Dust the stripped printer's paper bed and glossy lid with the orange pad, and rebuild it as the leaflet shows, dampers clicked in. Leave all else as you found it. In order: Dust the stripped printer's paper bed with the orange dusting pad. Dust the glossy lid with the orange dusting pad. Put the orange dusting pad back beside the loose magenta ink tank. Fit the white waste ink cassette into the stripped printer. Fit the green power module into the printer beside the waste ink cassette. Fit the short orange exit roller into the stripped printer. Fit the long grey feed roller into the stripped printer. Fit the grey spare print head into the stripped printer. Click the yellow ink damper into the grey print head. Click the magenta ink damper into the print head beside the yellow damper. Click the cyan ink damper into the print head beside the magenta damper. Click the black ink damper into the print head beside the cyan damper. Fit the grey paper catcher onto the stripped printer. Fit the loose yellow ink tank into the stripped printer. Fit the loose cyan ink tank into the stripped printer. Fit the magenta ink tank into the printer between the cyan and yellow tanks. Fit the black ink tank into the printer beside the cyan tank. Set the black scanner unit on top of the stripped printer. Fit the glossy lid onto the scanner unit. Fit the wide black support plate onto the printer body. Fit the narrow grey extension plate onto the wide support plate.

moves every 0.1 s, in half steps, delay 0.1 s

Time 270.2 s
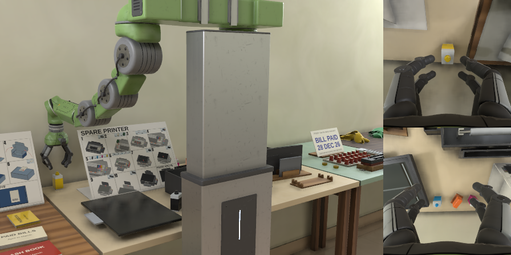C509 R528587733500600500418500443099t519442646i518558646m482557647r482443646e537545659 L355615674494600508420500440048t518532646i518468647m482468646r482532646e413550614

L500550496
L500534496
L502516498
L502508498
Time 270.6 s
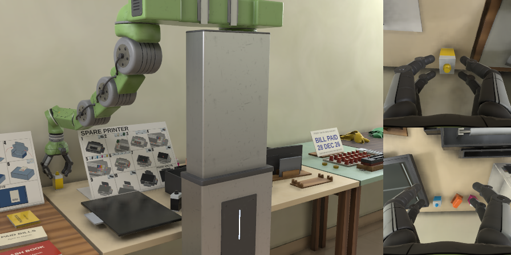C509 R528587733500600500418500443099t519442646i518558646m482557647r482443646e537545659 L355625674494600508420500440048t518532646i518468647m482468646r482532646e412549615

hold
hold
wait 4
L502496496
hold
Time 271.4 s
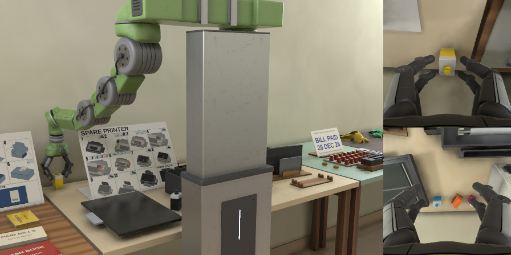C509 R528587733500600500418500443099t519442646i518558646m482557647r482443646e537545659 L355625674494600508420500440048t518532646i518468647m482468646r482532646e412549615

hold
L502498498
Lt500498500i500503500m500503500r500498500
Lt500492500i500508500m500508500r500492500
Lt500489500i500512500m500512500r500488500
Lt500489500i500511500m500511500r500488500
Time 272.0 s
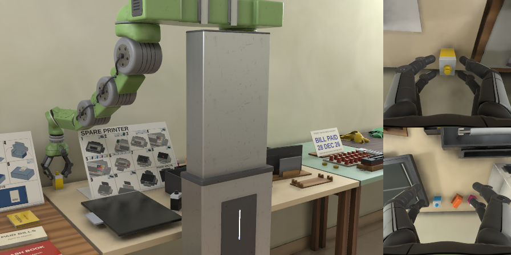C509 R528587733500600500418500443099t519442646i518558646m482557647r482443646e537545659 L355625674494600508420500440042t518529646i518471647m482471646r482530646e412550615

Lt500497500i500506499m500506499r500494499
Lt500491497i500514495m500514495r500487495
Lt500485494i500523490m500523491r500478491
Lt500484493i500524490m500523490r500477490
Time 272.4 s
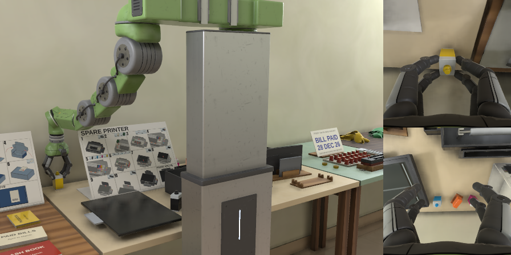C509 R528587733500600500418500443099t519442646i518558646m482557647r482443646e537545659 L355625674494600508420500440028t518523647i518478647m482478646r482522646e412550615

L502494498r500477491
L502484498
L502468498
L502442498
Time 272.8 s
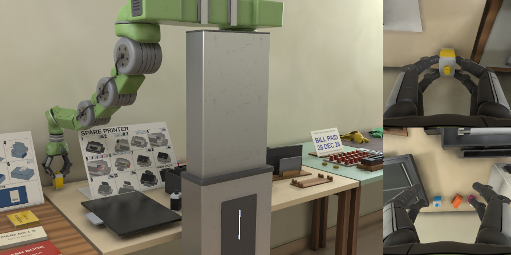C509 R528587733500600500418500443099t519442646i518558646m482557647r482443646e537545659 L355623674494599508420500440027t518522646i518479646m482479646r482522646e413550614

L502420496500502500500
L502412496
L500420498
L500440498
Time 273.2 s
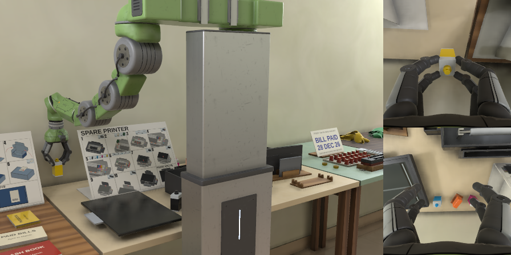C509 R528587733500600500418500443099t519442646i518558646m482557647r482443646e537545659 L355607674494599508419500441027t518522646i518479646m482479646r482522646e413549614

L500462498
L502480496
L502488498
L502494498
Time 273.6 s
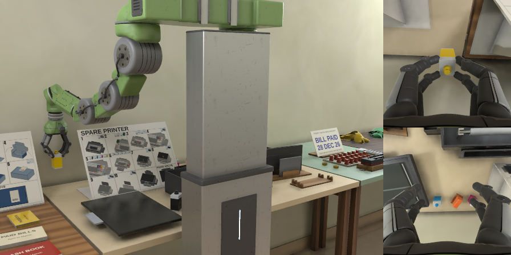C509 R528587733500600500418500443099t519442646i518558646m482557647r482443646e537545659 L355602674494599508419500441027t518522646i518479646m482479646r482522646e413548614

hold
hold
hold
L503486494
L505474488500504500500
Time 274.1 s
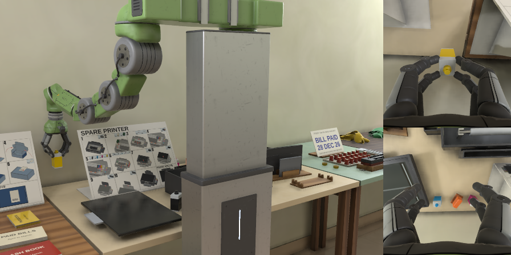C509 R528587733500600500418500443099t519442646i518558646m482557647r482443646e537545659 L355601674494600508419500441027t518522646i518479646m482479646r482522646e413548614

L510454475498508498500
L516442459496514496500
L521426444496520496500
L526422432494524495500
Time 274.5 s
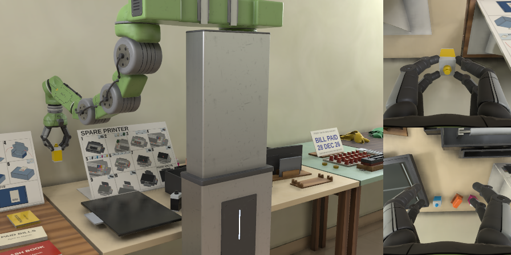C509 R528587733500600500418500443099t519442646i518558646m482557647r482443646e537545659 L358590667496600507414500448027t518522646i518479646m482479646r482522646e414548611

L531420429492526497500
L535422429492526499500
L540434435492524503500
L541450444491522505500
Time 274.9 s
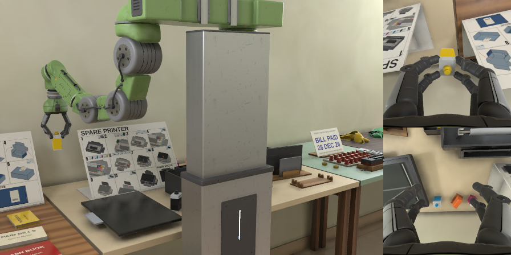C509 R528587733500600500418500443099t519442646i518558646m482557647r482443646e537545659 L363576655497600504407499462027t518522646i518479646m482479646r482522646e417545606

L536468459491518507500
L527482472493514507500
L520492482493508505500
L518498482495506506500
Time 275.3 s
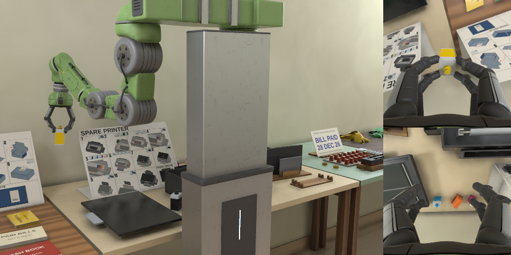C509 R528587733500600500418500443099t519442646i518558646m482557647r482443646e537545659 L370570647491600500404491474027t518522646i518479646m482479646r482522646e426540599

Re500502502 L521510466495502506500e533506473
Re500504502 L525522446497498506500e542514456
Re500504502 L521538426500488502500e541520446
L512554415502480496500e533534445
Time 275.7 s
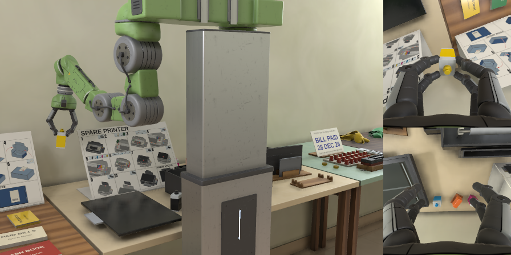C509 R528587733500600500418500443099t519442646i518558646m482557647r482443646e537545659 L374575638487599498405487472027t518522646i518479646m482479646r482522646e434543590

L500566412503472492500e523534450
L494570415505468488500
L489568419505468488500
L491564423503472488500
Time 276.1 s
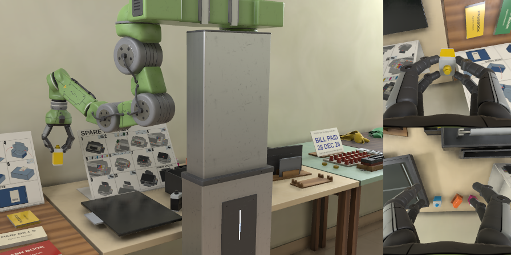C509 R528587733500600500418500443099t519442646i518558646m482557647r482443646e537546659 L374587622493600499411494455027t518522646i518479646m482479646r482522646e438549583

L494552437501478490500
L498540454501482494500
L499528472500488496500
L501520484
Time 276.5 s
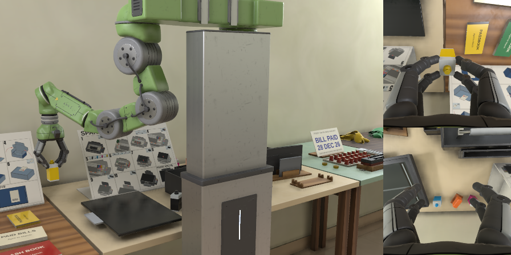C509 R528587733500600500418500443099t519442646i518558646m482557647r482443646e537546659 L373597611500600500419500442027t518522646i518479646m482479646r482522646e439553577

L501510494500498500500
L500506498
L500502498
hold
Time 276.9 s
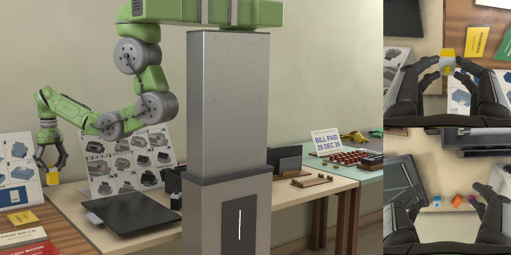C509 R528587733500600500418500443099t519442646i518558646m482557647r482443646e537546659 L372600610500600500419500441027t518522646i518479646m482479646r482522646e440555577

hold
B500498500
B500493500
B500486500
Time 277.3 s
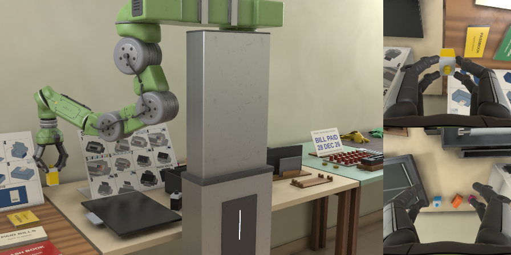C509 R528586733500600500418500443099t519442646i518558646m482557647r482443646e537546659 L373600610500600500419500441027t518522646i518479646m482479646r482522646e440555577

B500477500
B500469500
B500461500
B500455500
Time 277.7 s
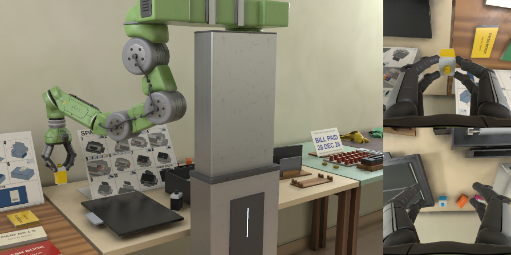C509 R538586740500600500418500443099t519442646i518558646m482557647r482443646e547546666 L382600617500600500419500441027t518522646i518479646m482479646r482522646e450555584

B500449500
B500444500
B500440501
B500436501
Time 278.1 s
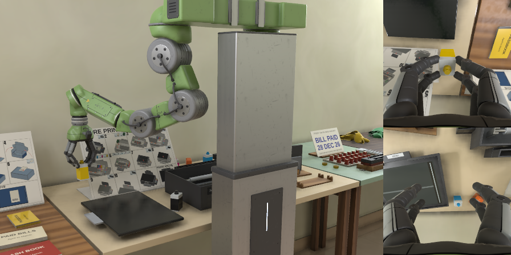C509 R553586751500600500418500443099t519442646i518558646m482557647r482443646e560546676 L398600628500600500419500441027t518522646i518479646m482479646r482522646e463555593

B500434500
B500432500
B500431500
B500431500
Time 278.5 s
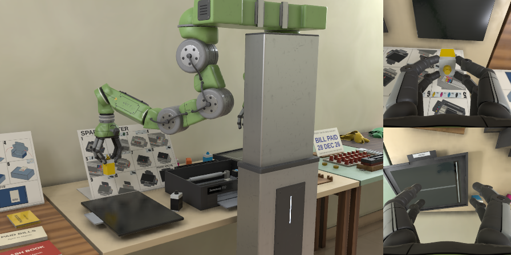C509 R579587769500600500418500442099t519442646i518558646m482557647r482443646e588546695 L423600645500600500420500441027t518522646i518479646m482479646r482522646e491555612

B500433500
B500436500
B500438501
B500442500
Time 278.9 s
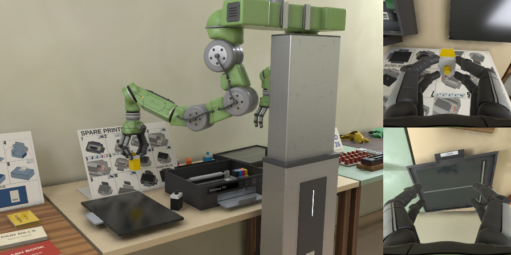C509 R601587784500600500418500442099t519442646i518558646m482557647r482443646e609546710 L445600661500600500420500441027t518522646i518479646m482479646r482522646e513555628

B500448500
B500454500
B500460501
B500466500
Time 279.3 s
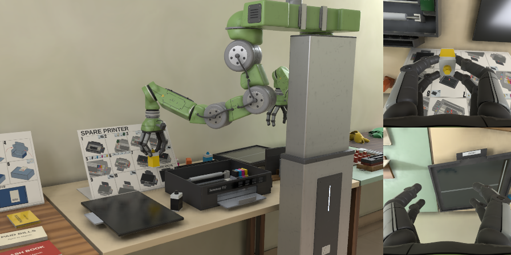C509 R615587795500600500418500442099t519442646i518558646m482557647r482443646e622546719 L460599671500600500420500441027t518522646i518479646m482479646r482522646e525555637

B499474500
B500482500
B500491500
hold
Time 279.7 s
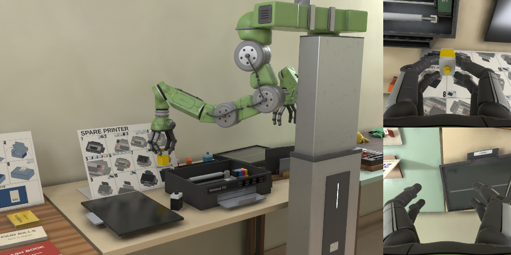C509 R624587800499600500418500442099t519442646i518558646m482557647r482443646e632545726 L468599677500600500420500440027t518522646i518479646m482479646r482522646e535555644

hold
hold
hold
hold
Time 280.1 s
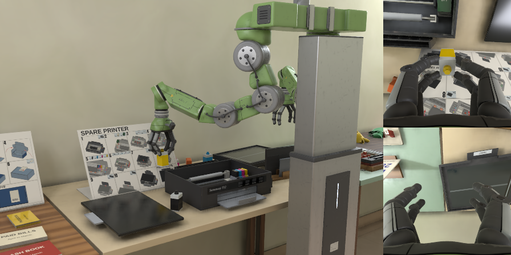C509 R622586800500600500418500442099t519442646i518558646m482557647r482443646e632546726 L467600676500600500420500440027t518522646i518479646m482479646r482522646e535555644

hold
L504486502
L508476505500504500500
L520468520500512500500
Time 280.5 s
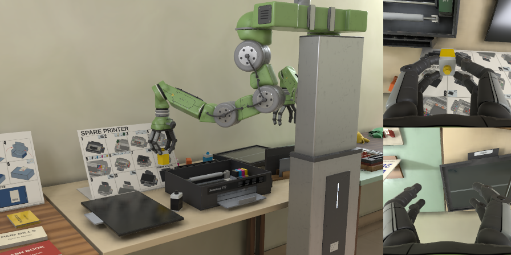C509 R623587800500600500418500442099t519442646i518558646m482557647r482443646e632546726 L468597677500600500419500441027t518522646i518479646m482479646r482522646e535554644

L537470538502522498500
L553476555502530498500
L562484566502536498500
L568490572502538498500
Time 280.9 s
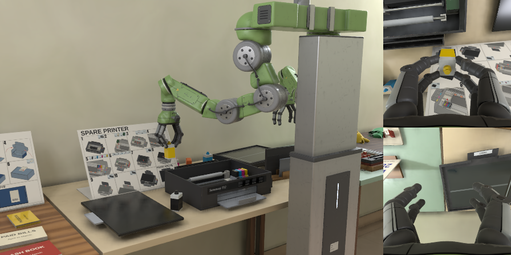C509 R623587800500600500418500442099t519442646i518558646m482557647r482443646e632546726 L478593688501600501409501458027t518522646i518479646m482479646r482522646e539551645

L568494572502540498500
L568500569502540498500
L568500565502538498500
L571500559502538496500
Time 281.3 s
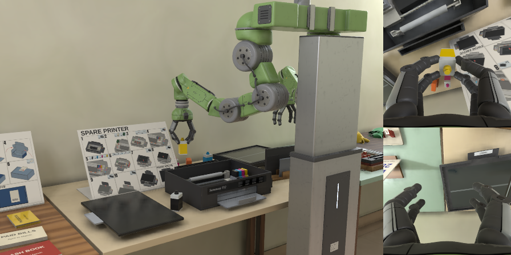C509 R623587800500600500418500442099t519442646i518558646m482557647r482443646e632546726 L492592702501600501401502484027t518522646i518479646m482479646r482522646e542551648

L574498551504538496500
L575498541504540498500
L577498533504540498500e520510500
L580498523504538498500e521510494
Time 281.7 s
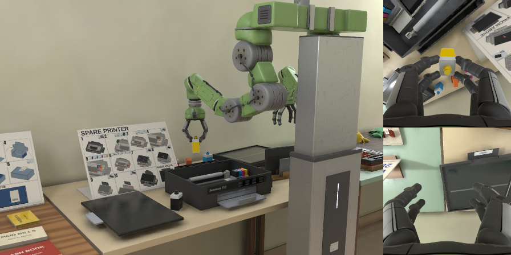C509 R623587800500600500418500442099t519442646i518558646m482557647r482443646e632546726 L505592711503600502400502509027t518522646i518479646m482479646r482522646e545551648

Re500500502 L583500516504538498500e521510488
Re500496502 L584498508504538498500e524508482
L586500500502540498500
L589500490502538498500
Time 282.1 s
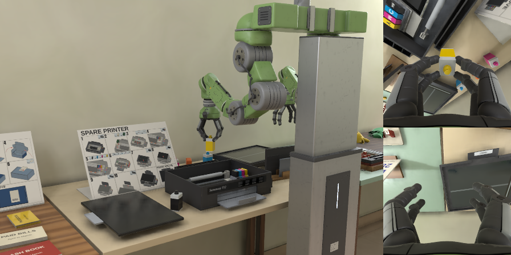C509 R623587800500600500418500442099t519442646i518558646m482557647r482443646e632545726 L524592714504600504408502539027t518522646i518479646m482479646r482522646e551554644

L592500484504538498500
L594500479504538498500
L595504475502538498500
L595512473502538498500
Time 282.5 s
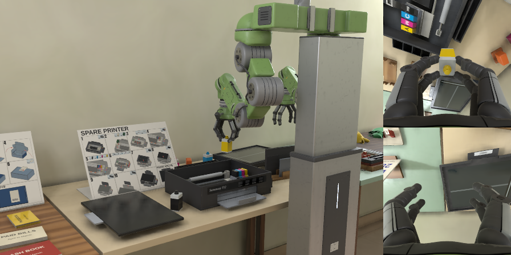C509 R623587800500600500418500442099t519442646i518558646m482557647r482443646e632545726 L541592711505600505420501560027t518522646i518479646m482479646r482522646e554555638

L593526474504538498500
L580546477504534498500
L566566480502526498500
L543572486500516498500
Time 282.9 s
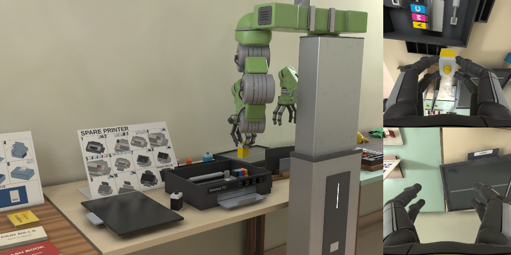C509 R623587800500600500418500442099t519442646i518558646m482557647r482443646e632545727 L560601706506600506438499579027t518522646i518479646m482479646r482522646e555561629

L523568492500510498500
L509550495
L502530496
L500516498
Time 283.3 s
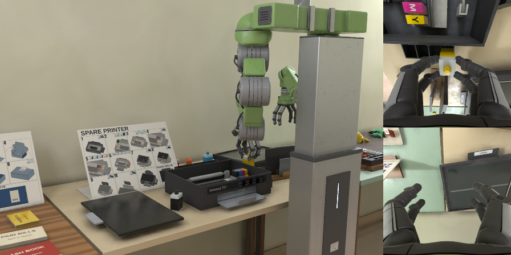C509 R623587800500600500418500442099t519442646i518558646m482557647r482443646e632545726 L564612705507600505442500582027t518522646i518479646m482479646r482522646e555566627

L500508498
hold
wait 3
L498500498
hold
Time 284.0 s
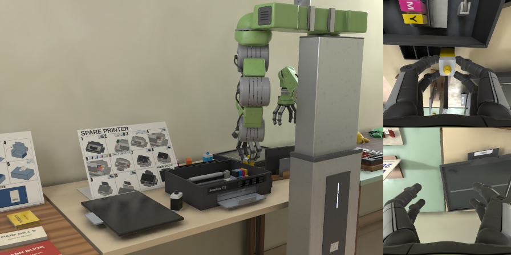C509 R623587800500600500418500442099t519442646i518558646m482557647r482443646e632545726 L563613705507600505442500581027t518522646i518479646m482479646r482522646e555566626

hold
L500498498
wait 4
L498500498
hold
hold
hold
L498504496502502498500
L498508496
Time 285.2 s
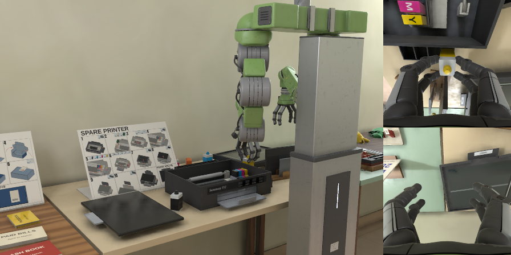C509 R623587800500600500418500442099t519442646i518558646m482557647r482443646e632545726 L563614705507600505442500581027t518522646i518479646m482479646r482522646e555566626

L498514496
L498520498
L498528498
L500532498
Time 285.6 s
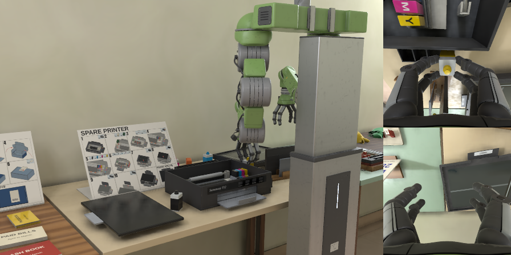C509 R623587800500600500418500442099t519442646i518558646m482557647r482443646e632545726 L563617705508599506443500582027t518522646i518479646m482479646r482522646e555567625

L500526498
L500516498
L500510498
L500506498
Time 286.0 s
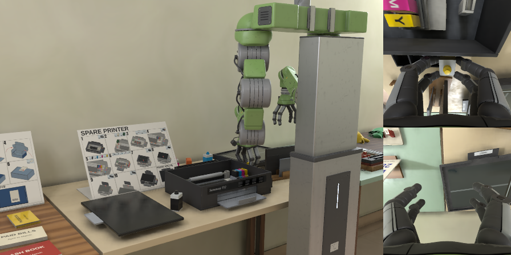C509 R623587800500600500418500442099t519442646i518558646m482557647r482443646e632545726 L563622705508599506443500582027t518522646i518479646m482479646r482522646e555569625

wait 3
Lt500492497i500512496m500512496r500488496
Lt500501500i500501500m500501500r500500501
Li500499500m500499500r500501500
Lt500501500i500499500m500499500r500501500
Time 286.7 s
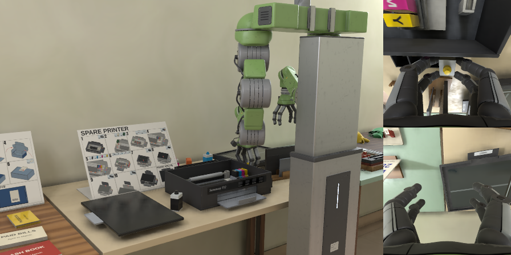C509 R623587800500600500418500442099t519442646i518558646m482557647r482443646e632545727 L563622705508599506443500582029t518523646i518478646m482478646r482523646e555569625

Lt500502500i500498500m500499500r500502500
Lt500503500i500498500m500498500r500502500
Lt500507500i500492500m500492500r500507500
Li500493500
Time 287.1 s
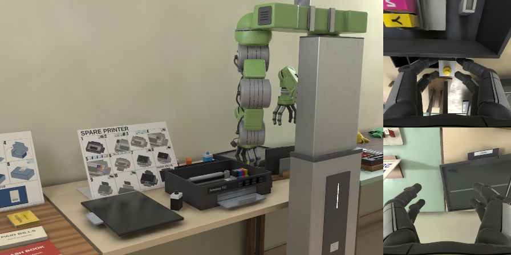C509 R623587800500600500418500442099t519442646i518558646m482557647r482443646e632545727 L563623705508599506443500582037t518527646i518474646m482474646r482526646e555569625

Lt500504500
Lt500502500
Lt500501500
Lt500500501
Lt500500501
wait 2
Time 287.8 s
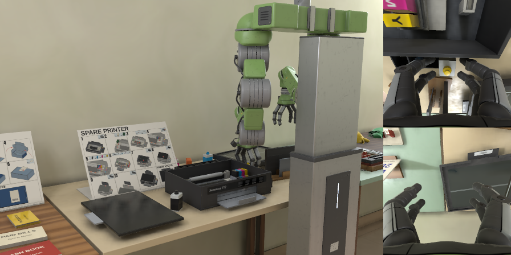C509 R623587800500600500418500442099t519442646i518558646m482557647r482443646e632545726 L563623705508599506443500582047t518531647i518469646m482469646r482531646e555569625

L498488496t500501500i500499500r500501500
L498474496
L498460496
L498454498
L494462501
